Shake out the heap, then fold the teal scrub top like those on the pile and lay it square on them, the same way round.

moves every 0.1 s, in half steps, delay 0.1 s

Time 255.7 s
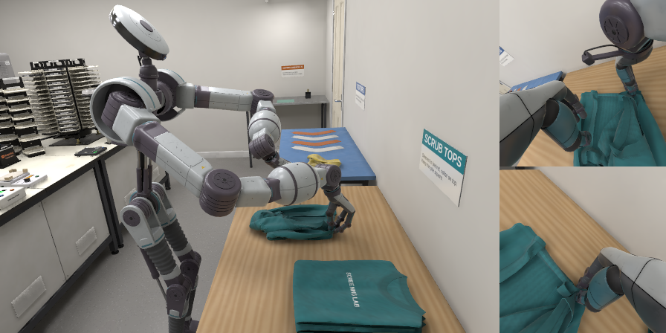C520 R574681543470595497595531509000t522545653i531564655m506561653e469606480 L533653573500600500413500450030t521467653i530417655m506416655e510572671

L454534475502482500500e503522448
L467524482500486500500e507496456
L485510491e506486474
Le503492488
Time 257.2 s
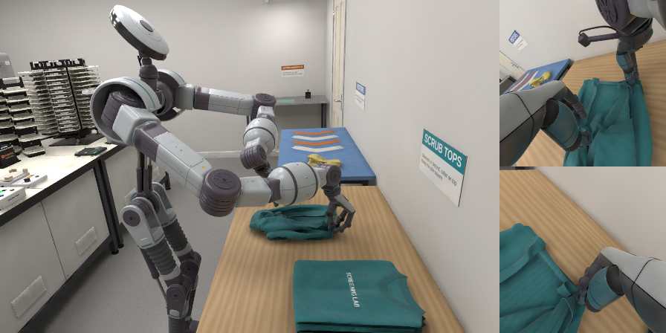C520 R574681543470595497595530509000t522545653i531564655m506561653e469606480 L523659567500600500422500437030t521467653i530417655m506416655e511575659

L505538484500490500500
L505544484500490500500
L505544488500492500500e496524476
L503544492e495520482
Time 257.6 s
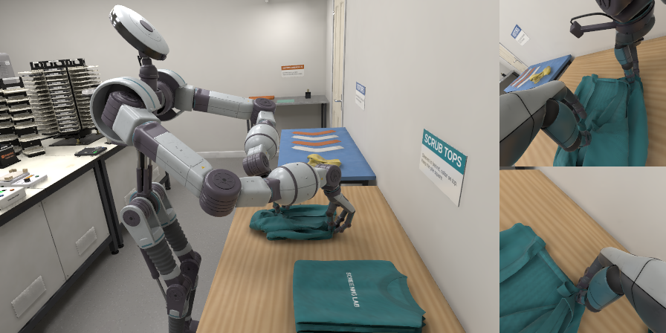C520 R574681543470595497595530509000t522545653i531564655m506561653e469606480 L524667564499600500426500433030t521467653i530417655m506416655e510581655

L502542496500498498500e495520488
L500536500e494520494
L498528500e496514496
hold
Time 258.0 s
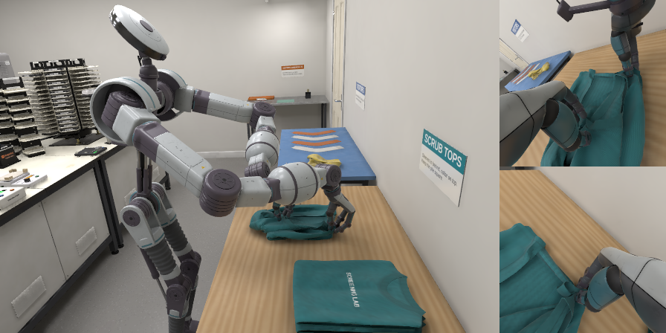C520 R574681543470595497595530509000t522545653i531564655m506561653e469606480 L525675563500600500428500431030t521467653i530417655m506416655e509585652

L500504500
hold
hold
hold
hold
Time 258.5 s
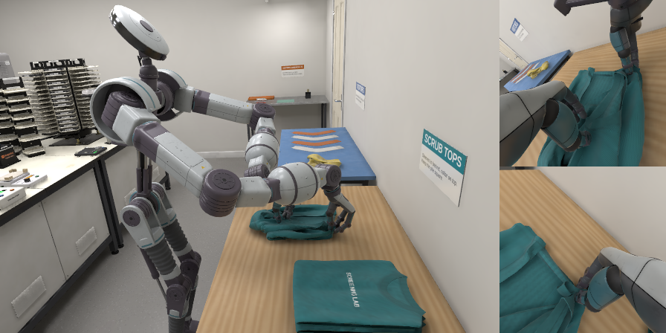C520 R574681543470595497595530509000t522545653i531564655m506561653e469606480 L524677563500600500428500431030t521467653i530417655m506416655e509586651

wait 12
Lt499500500
hold
Lt499503500i500497500m500498500
L502500502t500507500i500494500m500494500
L504500504t500510500i500492500m500493500
L506500504t500509499
L506500504t500507499m500497500
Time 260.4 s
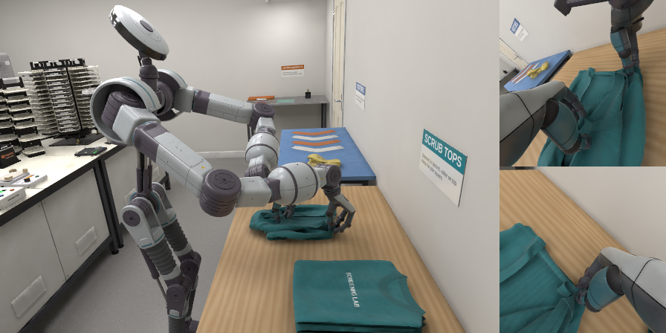C520 R574681543470595497595530509000t522545653i531564655m506561653e469606480 L525677564500600500428500431044t521474653i530411655m506411655e509586652

L506500504
L506502504t501502500
L502504502t501498501
L500506500t501496501
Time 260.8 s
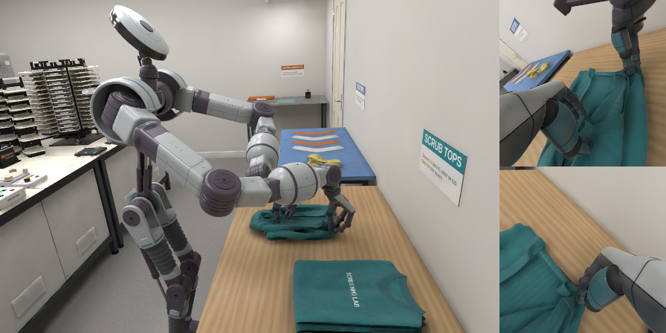C520 R574681543470595497595530509000t522545653i531564655m506561653e469606480 L526677564500600500428500431050t521479652i530409655m506409655e509586653

L500504500
Lt500497500
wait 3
L500502500t500498500i500502500m500502500
L498502498t500495500i500506500m500505500
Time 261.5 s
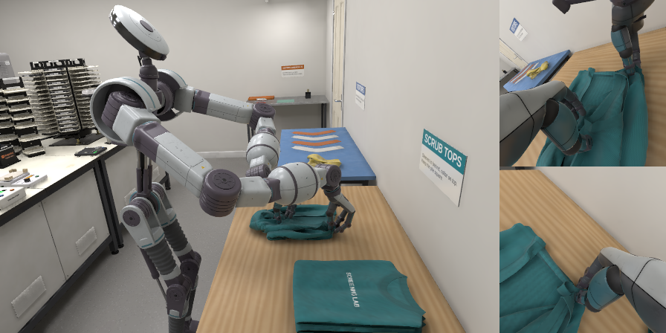C520 R574681543470595497595530509000t522545653i531564655m506561653e469606480 L526678565500600500428500431046t521475653i530409655m506409655e509586653

Lm500505500
L498500498t500496500i500506500m500505500
L498500498t500496500i500506500m500505500
Lt500496500i500506500m500505500
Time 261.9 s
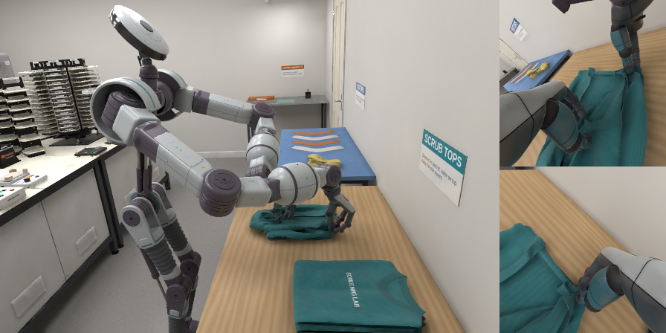C520 R574681543470595497595530509000t522545653i531564655m506561653e469606480 L526678564500600500428500431036t521471653i530415655m506414655e508586652

L498500498t500496500i500506500m500505500
L498500498t500495500i500506500m500505500
L496500498t500495500i500506500m500505500
Lt500495500i500506500m500505500
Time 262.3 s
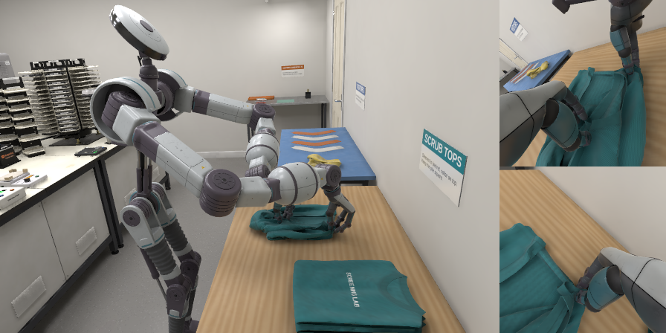C520 R574681543470595497595530509000t522545653i531564655m506561653e469606480 L525678564500600500428500431024t522466653i530423655m506421655e508586652

L498500498t500495500i500506500m500505500
L498500496t500495500i500507500m500505500
Lt500495500i500507500m500505500
L498502498t500495500i500507500m500505500
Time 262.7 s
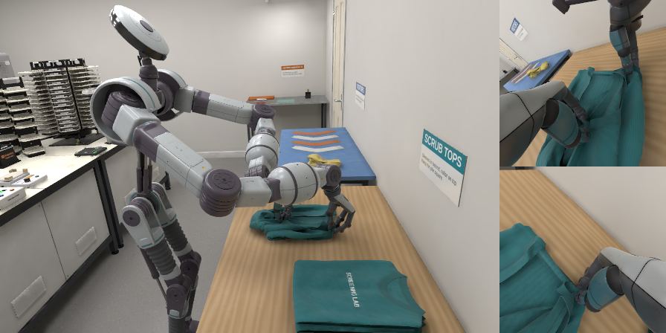C520 R574681543470595497595530509000t522545653i531564655m506561653e469606480 L525678563500600500428500431012t522461653i530430655m506427655e508587651

L498502498t500495500i500507499m500505500
L496500498t500494500i500507499m500506500
Lt500494500m500506500
L498500498t500494499m500506499
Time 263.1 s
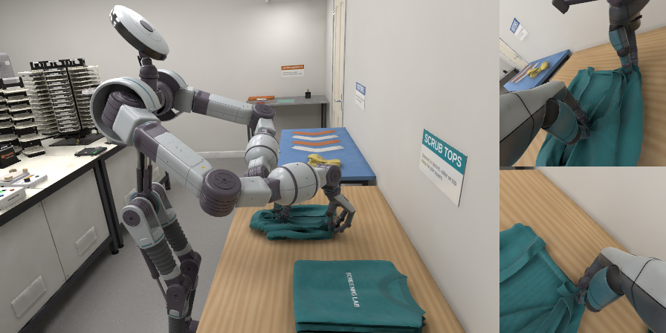C520 R574681543470595497595530509000t522545653i531564655m506561653e469606480 L524678563500600500428500431001t522456654i530436655m506433655e508587651

Lt499492499m500506499
Lt500490497i500507498m500502499
Lt502477492i499516494m500505497
Lt504465485i498525489m501509495
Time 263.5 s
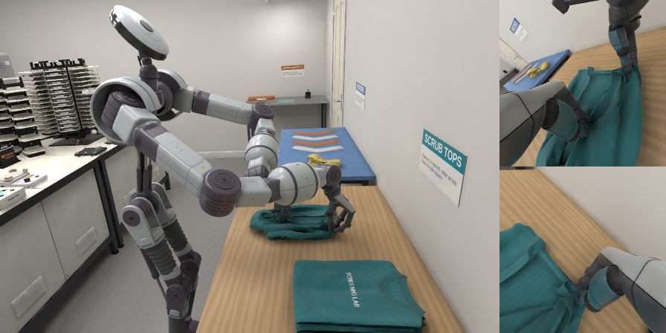C520 R574681543470595497595530509000t522545653i531564655m506561653e469606480 L524678563500600500428500431000t521453654i530436655m506439654e508587651

Lt505461482i498527487m501510495
hold
hold
hold
L500492502
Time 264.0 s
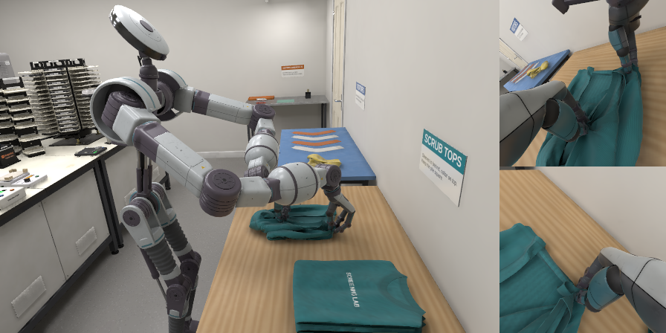C520 R574681543470595497595530509000t522545653i531564655m506561653e469606480 L524678563500600500428500431000t520450653i530437655m507443652e508587651

L502482502
L504470504
L504464506e507474510
L505460508500502500500e507468512
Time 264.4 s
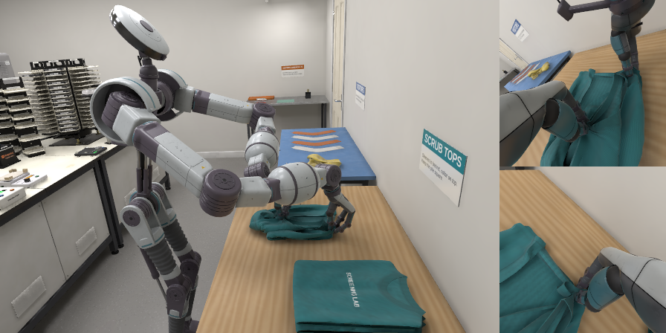C520 R574681543470595497595530509000t522545653i531564655m506561653e469606480 L524674563500600500428500431000t520450653i530437655m507443652e509586652

L509460509500506500500
L511460511500510502500
L511464513500510502500
L509470511500508500500
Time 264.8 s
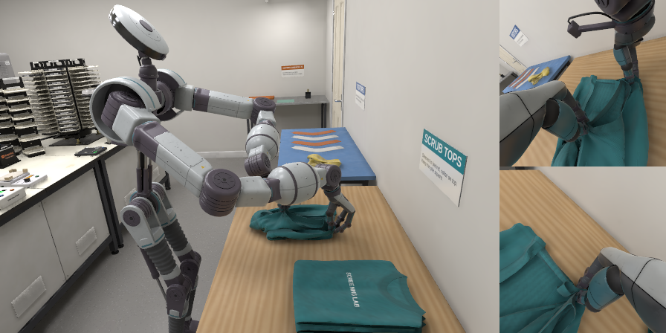C520 R574681543470595497595531509000t522545653i531564655m506561653e469606480 L526666565500600500424500435000t520450653i530437655m507443652e510579655

L508476507500506500500
hold
L502496500
hold
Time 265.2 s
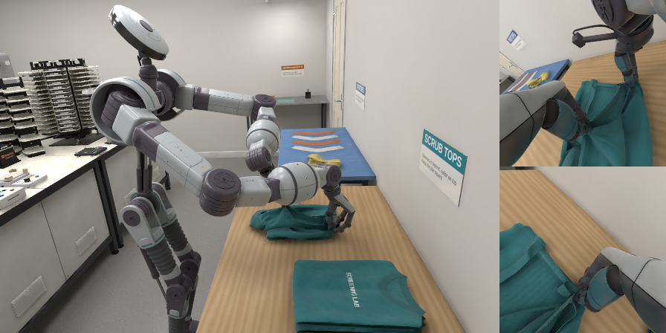C520 R574681543470595497595530509000t522545653i531564655m506561653e469606480 L527662566500600500422500437000t520450653i530437655m507443652e511576659

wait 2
L508494507500506500500
L515488513500510500500
L527480520500516502500e504466534
L535478524498520502500e503460544
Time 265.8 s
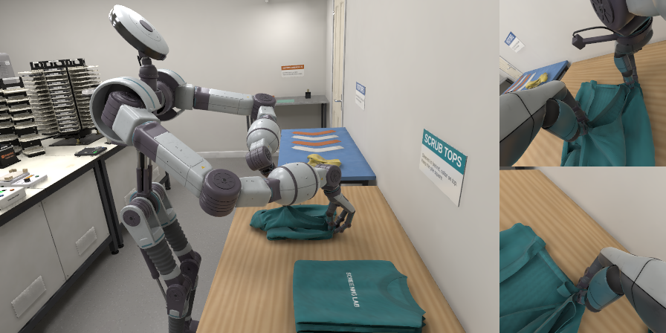C520 R574681542470595497595530509000t522545653i531564655m506561653e469606480 L529661567500600500420500440000t520450653i530437655m507443652e511575660

L540474527498524502500
L540476529498524504500t506465483
L540478527498526504500
L542484527498526504500
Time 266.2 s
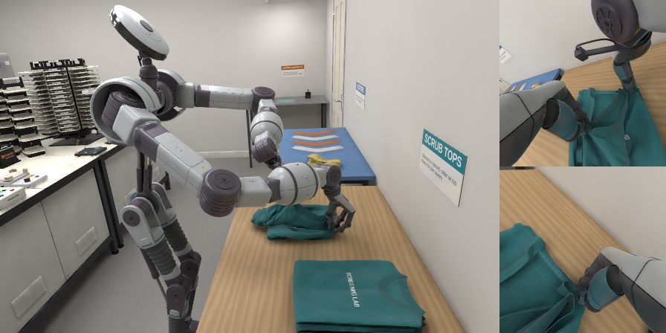C520 R574681543470595497595530509000t522545653i531564655m506561653e469606480 L536656573498600499412498453000t520450653i530437655m507443652e511567670

L544496527498526504500
L546504525498526504500e489482545
L549508523498526504500e489482541
L551506523498526504500e489484539
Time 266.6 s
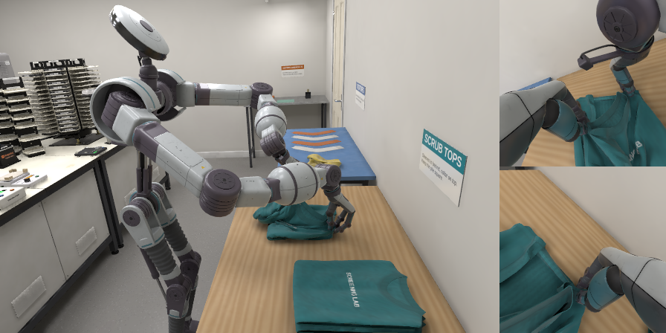C520 R574681543470595497595530509000t522545653i531564655m506561653e469606480 L545655578494600499405494470000t520449653i530437655m507442652e509563679

L549510523498528506500e490492537
L546512525498528506500e490494535
L549512521498526506500e490496527
L549516517498524504500e493498518
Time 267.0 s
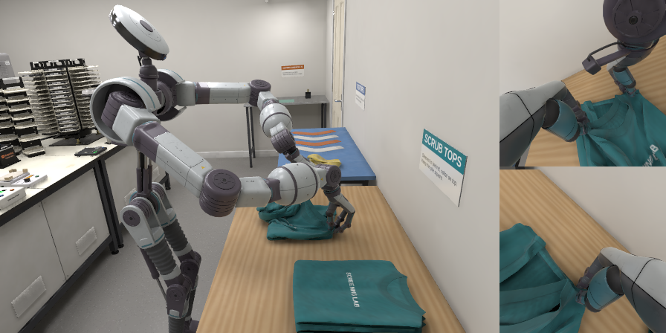C520 R574681543470595497595531509000t522545653i531564655m506561653e469606480 L554656583490600500401490489000t520449653i530438655m507442652e507560686

L549520511498524506500
L547524511500526506500
L549524511500524506500
L547522511500524504500
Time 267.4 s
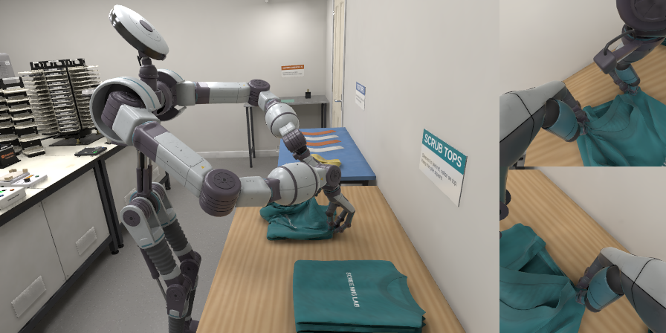C520 R574681543470595497595530509000t522545653i531564655m506561653e469606480 L564660586486599501401486506000t520449653i530438655m507442652e506561688

L540518509500520504500
L528514506500514502500
L514508503e502498496
L504502500498502500500
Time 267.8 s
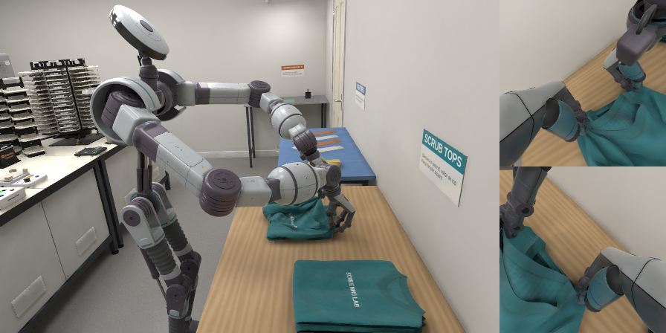C520 R574681543470595497595530509000t522545653i531564655m506561653e469606480 L572664588483598504404483520000t520449653i530438655m507442652e506562687

hold
hold
hold
hold
